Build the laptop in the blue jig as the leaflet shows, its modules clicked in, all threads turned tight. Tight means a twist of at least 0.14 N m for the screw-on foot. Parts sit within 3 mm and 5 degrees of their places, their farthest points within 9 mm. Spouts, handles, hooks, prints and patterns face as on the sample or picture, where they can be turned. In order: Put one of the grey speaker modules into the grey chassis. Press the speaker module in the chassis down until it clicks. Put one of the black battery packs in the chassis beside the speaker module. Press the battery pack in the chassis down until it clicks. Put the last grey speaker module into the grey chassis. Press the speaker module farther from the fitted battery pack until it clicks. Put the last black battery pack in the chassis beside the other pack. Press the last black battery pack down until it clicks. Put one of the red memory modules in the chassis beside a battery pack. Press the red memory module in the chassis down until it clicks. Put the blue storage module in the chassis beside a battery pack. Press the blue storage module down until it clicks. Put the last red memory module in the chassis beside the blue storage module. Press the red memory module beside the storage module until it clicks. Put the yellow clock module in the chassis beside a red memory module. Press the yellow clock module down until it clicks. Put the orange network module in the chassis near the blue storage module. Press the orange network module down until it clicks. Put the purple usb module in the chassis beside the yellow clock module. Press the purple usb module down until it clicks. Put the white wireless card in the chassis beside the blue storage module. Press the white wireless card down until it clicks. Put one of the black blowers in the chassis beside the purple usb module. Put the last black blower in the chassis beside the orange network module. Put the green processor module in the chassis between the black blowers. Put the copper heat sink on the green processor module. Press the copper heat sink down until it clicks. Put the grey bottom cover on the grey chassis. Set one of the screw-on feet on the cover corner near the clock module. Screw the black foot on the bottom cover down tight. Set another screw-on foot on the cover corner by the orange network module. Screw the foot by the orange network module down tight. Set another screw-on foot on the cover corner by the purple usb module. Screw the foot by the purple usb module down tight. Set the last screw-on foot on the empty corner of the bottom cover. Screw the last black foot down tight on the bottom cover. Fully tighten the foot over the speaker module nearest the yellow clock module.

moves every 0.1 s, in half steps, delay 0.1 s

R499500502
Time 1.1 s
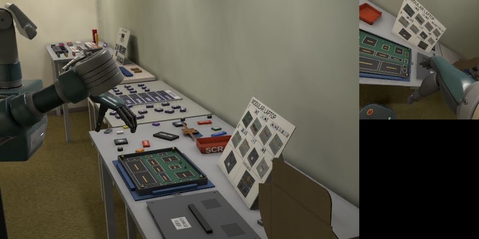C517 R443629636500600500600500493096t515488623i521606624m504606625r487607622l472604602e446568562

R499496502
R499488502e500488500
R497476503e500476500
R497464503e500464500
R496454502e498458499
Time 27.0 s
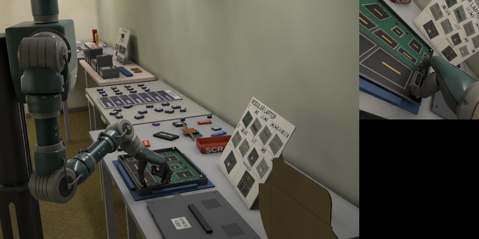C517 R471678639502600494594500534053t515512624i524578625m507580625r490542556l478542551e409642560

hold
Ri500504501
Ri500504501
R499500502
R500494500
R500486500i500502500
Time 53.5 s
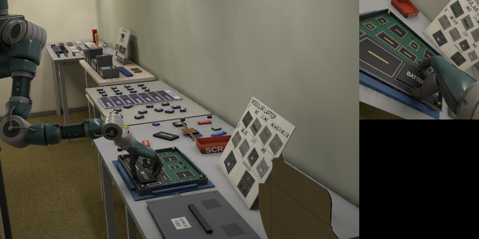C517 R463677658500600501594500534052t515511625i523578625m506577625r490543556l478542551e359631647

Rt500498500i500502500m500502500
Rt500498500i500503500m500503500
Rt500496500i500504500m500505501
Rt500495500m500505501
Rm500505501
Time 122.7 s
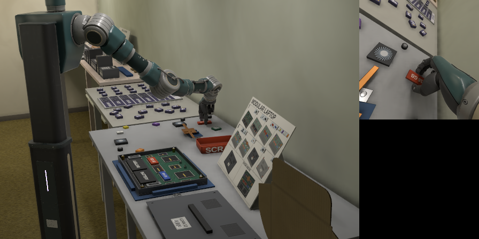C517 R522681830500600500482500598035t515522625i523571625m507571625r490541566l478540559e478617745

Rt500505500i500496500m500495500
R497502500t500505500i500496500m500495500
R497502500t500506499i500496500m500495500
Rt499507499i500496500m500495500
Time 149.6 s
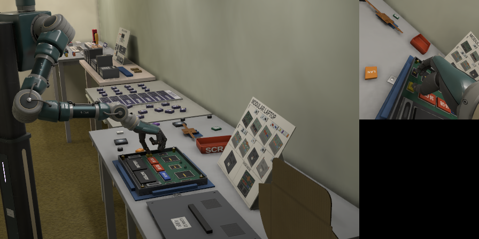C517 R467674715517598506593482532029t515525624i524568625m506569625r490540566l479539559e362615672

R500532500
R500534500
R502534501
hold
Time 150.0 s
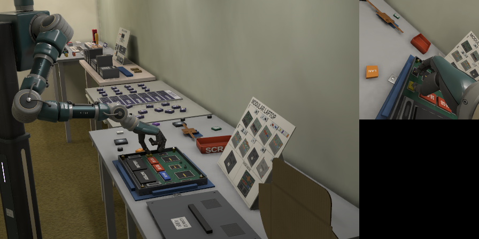C517 R467674715516598506593483532027t515527623i524568625m506569625r490540566l479539559e363615672

Rt500497502
Rt501497502
hold
Rt501497502
R501530498
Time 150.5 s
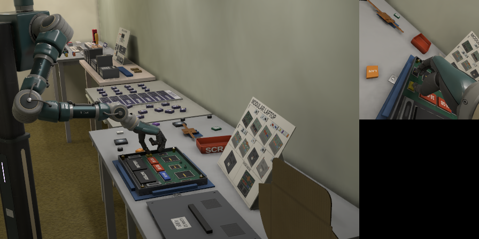C517 R467674715516599506593483533028t514526624i524568625m506569625r490540566l479539559e364616672

R501522498t502497502
R501512498
R500502500t502496502
R496486505t501490502i500506500m500506500
R490468512t501487501i500508500m500508500
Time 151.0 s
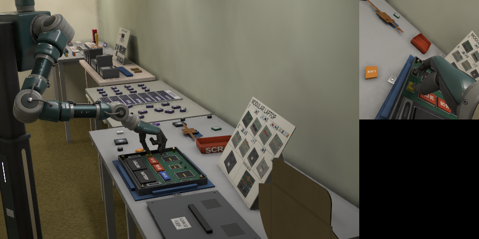C517 R468674715515599506593484532030t516524625i524569625m506569625r490540566l479539559e363615671

R476458530500498497500t500491499
R461464548500494500500t499498498i500504500
R456478557497482503500t499502499
R463490555495462509500t499503499
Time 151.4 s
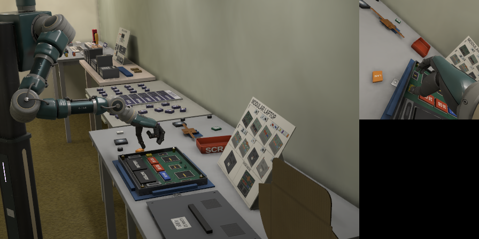C517 R462667721516599506592483535047t516514625i524577625m506577625r490540566l479539559e359614672

R468498549493448512500
R471504546493442512500e580442436
R468512546491442511500e570466464
R468518546491442511500e565488483
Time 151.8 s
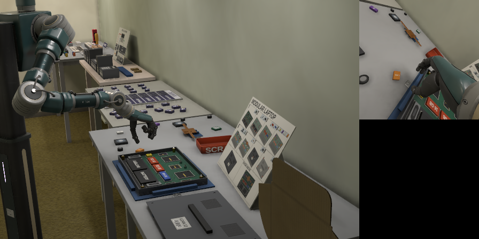C517 R455667731507600505575492565045t515517624i524577625m506577625r490540566l479539559e372605661

R474522538492450509500e556500494
R486524524495464506500e540506501
R493520512496480505500e523506503
R498510506e512502502
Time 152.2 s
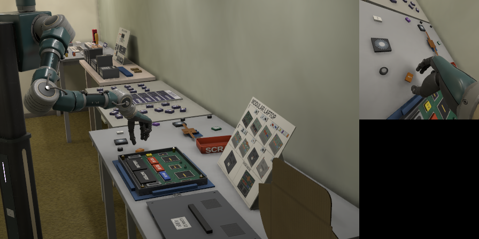C517 R450671736500600501552499585045t515517624i524577625m506577625r490540566l479539559e380605661

Re506500499
R499500502
hold
hold
hold
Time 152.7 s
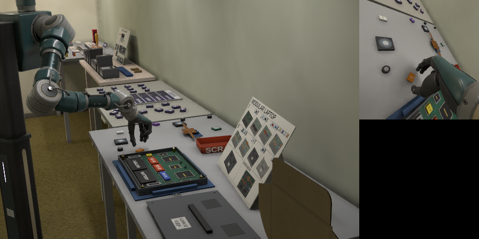C517 R450672736500600500551500586045t515517624i524577625m506577625r490540566l479539559e380605661

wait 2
R499510507
R500520513
R501532518498502499500
R499538517t500502500i500497500m500497500
R498536512t500505500i500495500m500495500
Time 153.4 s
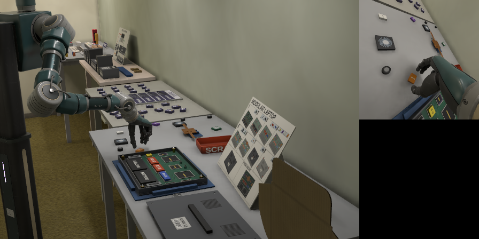C517 R450677739500600500552500586045t515517624i524577625m506577625r490540566l479539559e380610664

R499530504i500495500m500495500
R499518502t500504500i500495500m500495500
R499508502t500504500i500495500m500495500
R499504502500500500500i500495500m500495500
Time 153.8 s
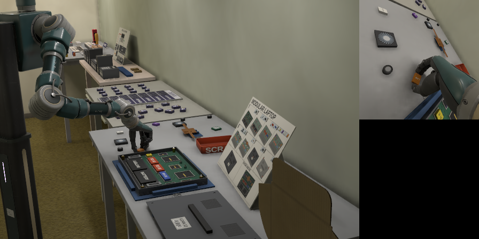C517 R450681739500600500552500586034t515522624i524571625m506571625r490540566l479539559e381611665

Rt500504500i500494500m500495500
Rt500504500i500494500m500494500
Rt499500500i500494500m500499500
Ri500493500
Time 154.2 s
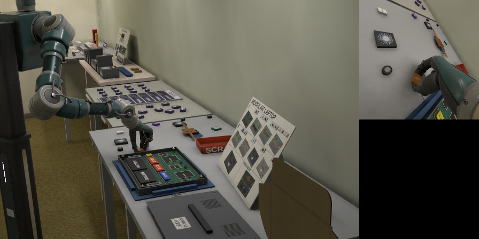C517 R450681740500600500552499586029t515523625i524567626m507567626r490540566l479539559e381611665

Rt500505499i499497499m500497499r500500499
Rt501510498i499496498m500495498r500500497l500500498
R497498497
R497486497i499495499r500500497l501500497
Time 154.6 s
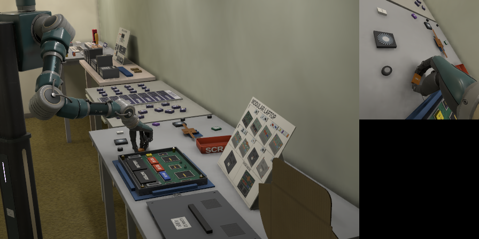C517 R450681740500600500552499586027t515524624i524566626m507566626r490540565l479539558e381611665

R501460498r500500497
R505434497500502500500l501501498
R522428482500508500500r500500497l500500498
R551444459500520500500
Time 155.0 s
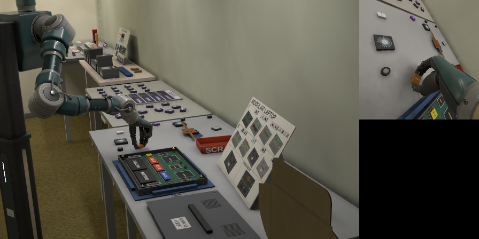C517 R451672739500600500553500585027t515524624i524566626m507566625r491540561l479540556e381607662

R576466438500528500500r500500497l500500498
R586484428500532500500
R586494425500532500500
R585498427500534500500r499501499l500501499
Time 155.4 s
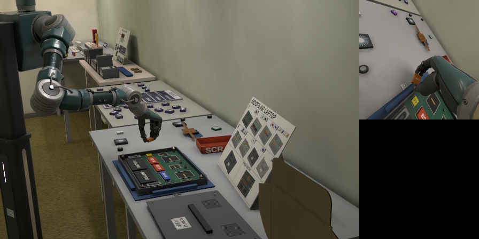C517 R466666726500600500568500574027t515524624i524566626m507566625r491540559l479540553e385605661

R580500423498534499500
R575500419498534499500
R569500412498532499500r500502499
R560500407500532500500
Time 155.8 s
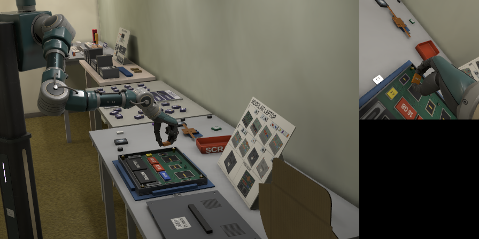C517 R483666710500600500583500556027t515524624i524566626m507566625r490541558l478541553e389606662

R551500402498532499500
R543498399498530499500
R534498394498522499500
R525498389e515488494
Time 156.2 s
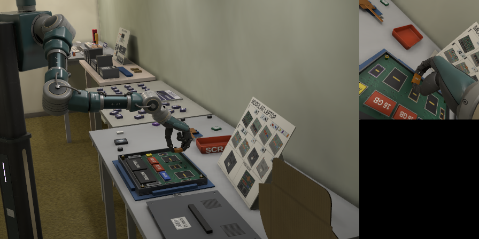C517 R494666690500600501593500537027t515524624i524566626m507566625r490542557l479541552e392605661

R516500387
R512500389
R511502391
R510506392
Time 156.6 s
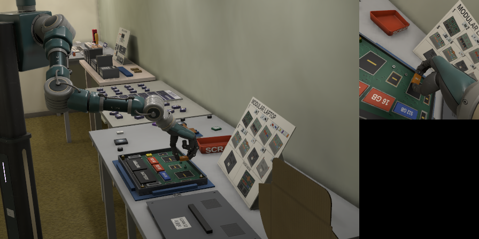C517 R498666667500600500594500535027t515524624i524566626m507566625r490542557l479541552e395603660

R509518409
R505536437
R502542466
R499536489
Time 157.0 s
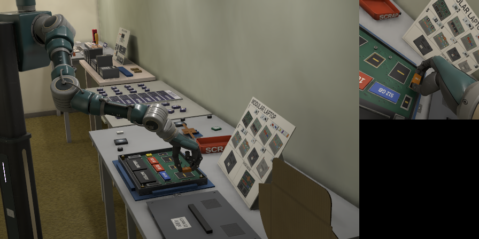C517 R500671650500600501594500535027t515524624i524566626m507566625r490542557l479541552e402604663

R499520502
R499508504
hold
hold
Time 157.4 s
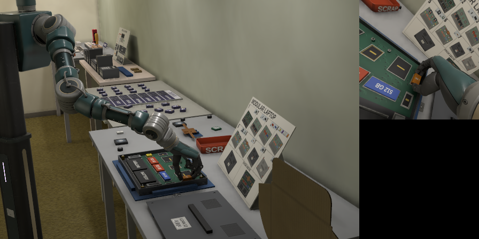C517 R500675649500600500594500535027t515524624i524566626m507566625r490542557l479541552e403605664

hold
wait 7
R499502502500502500500
R498504499500504500500
R498506499
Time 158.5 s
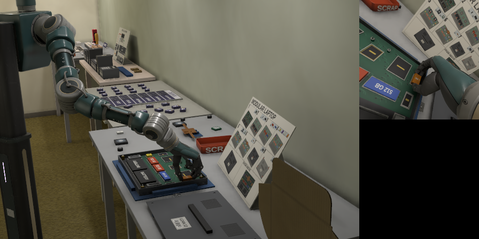C517 R500676649500600500594500534027t515524624i524566626m507566625r490542557l479541552e403606664

R499506502
R499506502
R497504503t502507499i500497499m499497499
R497504503t500502500i500499500m500499500
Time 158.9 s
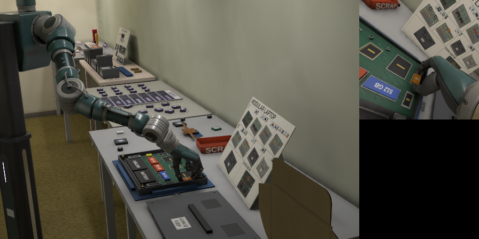C517 R500677648501600500594500533027t515524624i524566626m507566625r490542557l479541552e403606665

Rt500499500i500501500m500501500
Rt500499500i500501500m500502500
Rt500498500i500502500m500503500
Rt500498500i500503500m500504500
Rt500495500i500507500m500508501r500499501l500500501
Ri500508500m500509501r500500502l500499504
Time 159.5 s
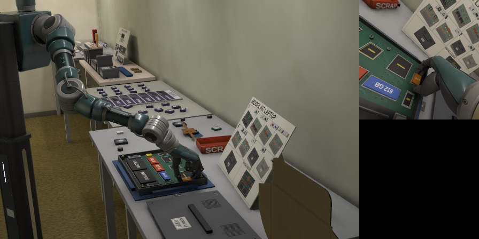C517 R500677648501600500594499533032t515521624i524569626m506567625r490542557l478541553e403606665

Rt500495500i500508500m500510501r500498506l500499503
R502502504t500496500m500509501l500500503
Rm500508501r500500504l500500503
Rm500509501r500500502l500500502
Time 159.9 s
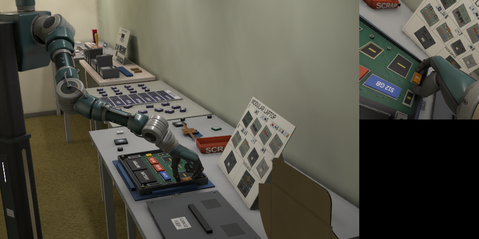C517 R500677648500600500594500533041t515517624i524575625m507571625r490540563l478540557e403606665

R502498504t500502500i500501500m500505501r500500503l501499503
R503492505t500506500i500498500m500500501r500499502l501499501
R505484504t500509499i500496500m500499500r500500498l501500499
R502480504l501500497
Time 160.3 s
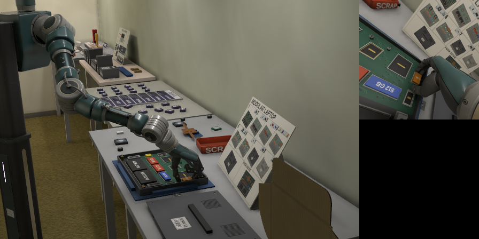C517 R500676648500600500594500533035t515521624i524574625m507570625r490540565l479539559e403606665

R500482503500498500500t500499500i500499500m500504500r500500501l500500501
R505484509503488493500i500501500r500500502l500500502
R516486515508476483500m500502501l500500502
R522492520510470478500r500500501l500500501
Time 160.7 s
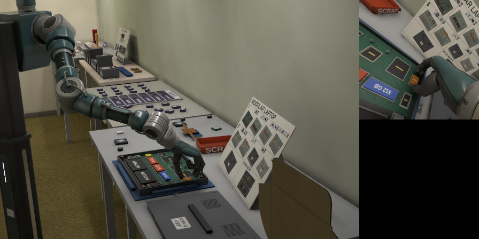C517 R502673650505600503591494541037t515521624i524573625m507574625r490540565l479539559e404606665

R523496519510470478500
R513502513507480485500
R504506508
R496514505
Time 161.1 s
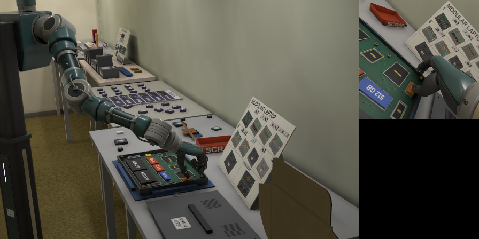C517 R506673652515598510583482553038t515520624i524573625m507573626r490540566l479539560e410608669

R495522503
R496528502
R497534503t500498501
R497534503
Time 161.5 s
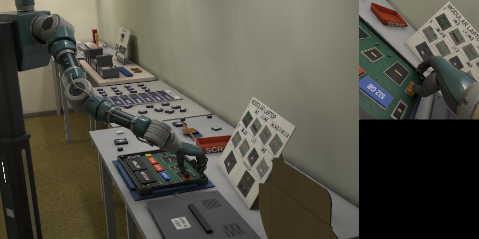C517 R506673651515598509583482553036t515522623i524573625m507573626r490540566l479539560e412608670

R496536505
Rt500497502
hold
hold
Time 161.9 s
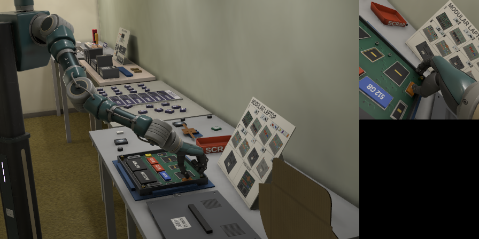C517 R506673652514599508583484553037t515521624i524573625m507573626r490540566l479539560e413607670

Rt500498502
hold
R493534502t500499502
R493526502
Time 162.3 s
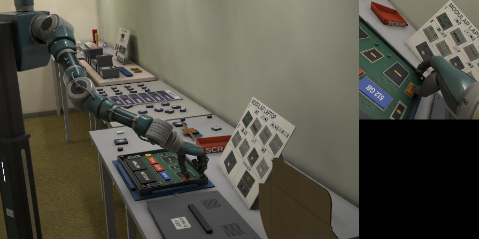C517 R506673652514599508583484553039t515519624i524573625m507573626r490540566l479539560e413607670

R494516501
R493504499
R492490507t500495501i500504500m500504500
R491474518t500495500
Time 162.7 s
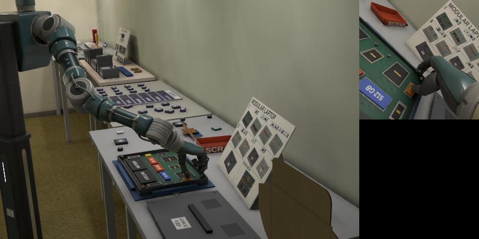C517 R506673652513599509583484553040t515519626i524574625m507574626r490540566l479539560e411608669

R486462543
R478462575t500500499
R474474600t500501499e438510491
R475488611e447508496
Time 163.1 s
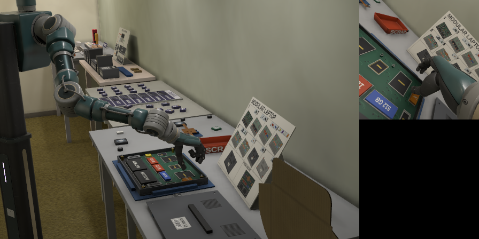C517 R502666665515598509583483553046t515516625i524577625m507577626r490540566l479539560e398610666

R478496613500500500500e459510500
R478500616
R477498615
R474498615
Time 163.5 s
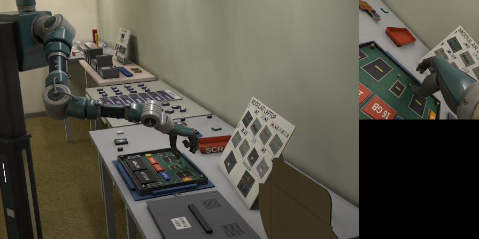C517 R497666687515599509583483553046t515516625i524577625m507577626r490540566l479539560e389611666

R474498615
R475500616
R475500616500496500500
R475500616500490500500
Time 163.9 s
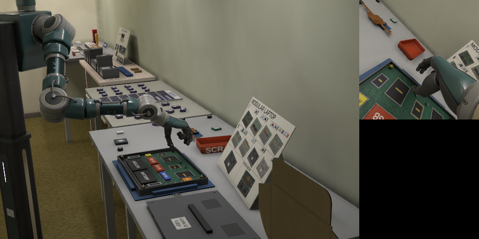C517 R492666710515598509583483553046t515516625i524577625m507577626r490540566l479539560e386615669

R477500615499476502500
R477500615499460504500
R478500613497448503500
R477500615497444503500
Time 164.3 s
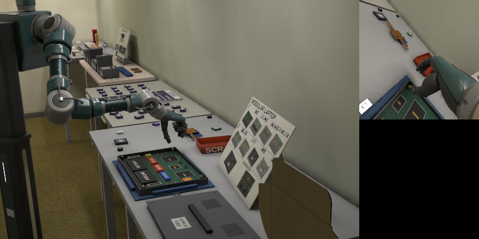C517 R486666733511599511568485572046t515516625i524577625m507577626r490540566l479539560e393616671

R477498615497444503500
R475498616496444505500
R475498616496444502500
R475498616496444502500e588502548
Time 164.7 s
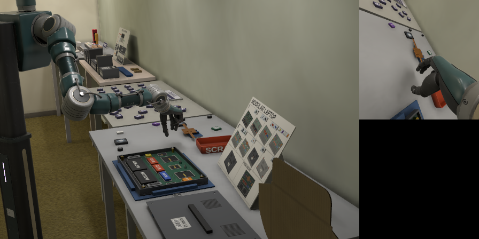C517 R481666755504599510536489593046t515516625i524577625m507577626r490540566l479539560e410614675

R475498616496444502500
R474498618496444502500
R473496617497444500500
R473496617497444500500
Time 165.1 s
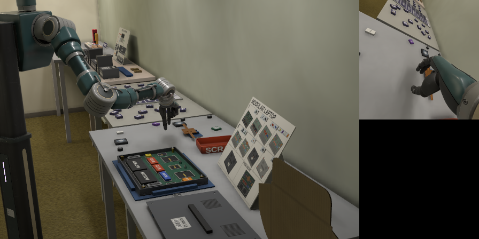C517 R476666778500600507498493600046t515516625i524577625m507577626r490540566l479539560e427615688

R473496617497444500500
R470498617496444499500
R470498617497444497500
R468496616497444497500
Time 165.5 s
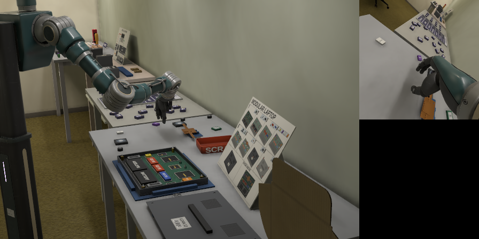C517 R471667801498600503460496592046t515516625i524577625m507577626r490540566l479539560e439617711

R470496614497444497500
R470502614497444497500
R473508604498452496500
R475516585500464497500
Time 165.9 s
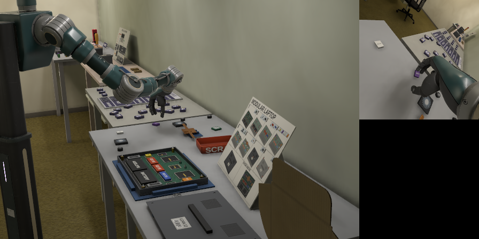C517 R465668823499600500429499571046t515516625i524577625m507577626r490540566l479539560e443616740

R482520557500480497500
R489522530
R494516511501498498500
R497510500
